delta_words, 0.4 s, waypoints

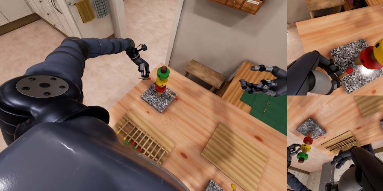R 378 346 289, -93 0 36, -11 95 -29, 42, tips 15 18 125, 24 76 126, 7 75 125, -9 40 66, -21 39 59. L 7 636 517, 7 70 -71, -65 -51 -57, 3, tips 15 -38 125, 24 -56 125, 6 -56 126, -10 -43 56, -22 -41 51. Base. Head 38 59. Camera 762, 0 86 51, 100 0 0

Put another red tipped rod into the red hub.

R right 0t500499499i500501500r500500500l500500500 L right 59 up 1 away 19 tipnear 9 ccw 22 tipleft 9 close 3t501488496i499506498m499507497r500500500l500500500 B500500500
